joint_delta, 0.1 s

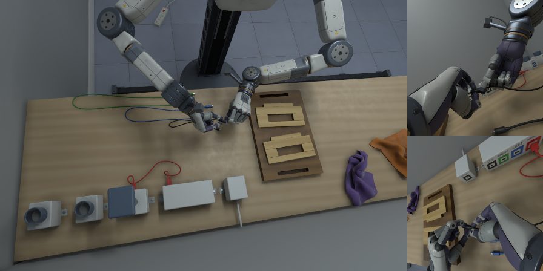R joints 40 54 -50 100 86 -52 78, 542 -148 114, -17 90 -41, 75 -15 -64, 0, tips 15 38 125, 16 56 126, 6 44 70, -10 40 62, -21 39 57. L joints 64 17 -107 98 -39 -60 123, 557 -126 109, 61 -52 -60, -62 17 -77, 1, tips 17 -34 106, 19 -56 108, 7 -45 63, -10 -43 56, -22 -42 51. Torso joints 707. Base. Camera 826 -351 907, -28 16 -95, 13 98 13

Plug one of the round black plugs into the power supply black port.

Rt500506498i501494498m500500497r500500497l500500499 L500502500501500500500499t500499500i500501500m500501501r500500500l500500500
